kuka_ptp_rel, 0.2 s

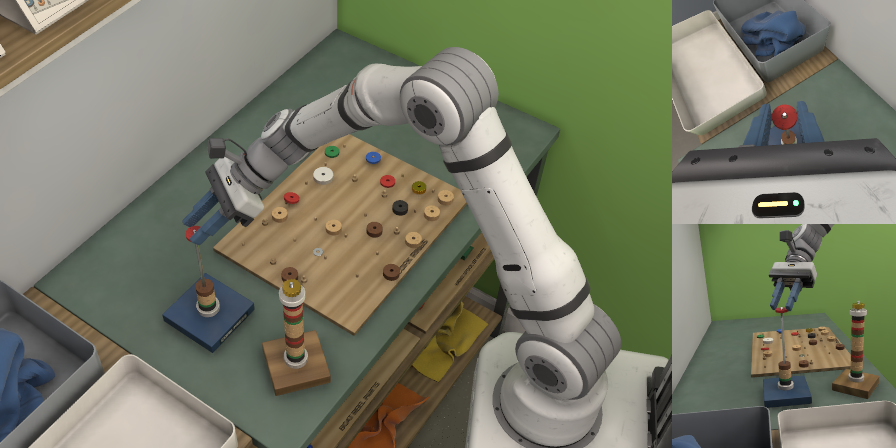R joints 29 32 105 74 45 59, 657 -158 1049, 63 43 -64, 57 -82 1, 31. Torso joints 546. Base. Camera 242 740 2175, 13 -64 -76, -98 -20 0

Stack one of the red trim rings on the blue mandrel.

PTP_REL {A1 -0.03, A2 2.46, A3 0.56, A4 2.94, A5 -0.75, A6 -4.13}
GRIP(0.3)
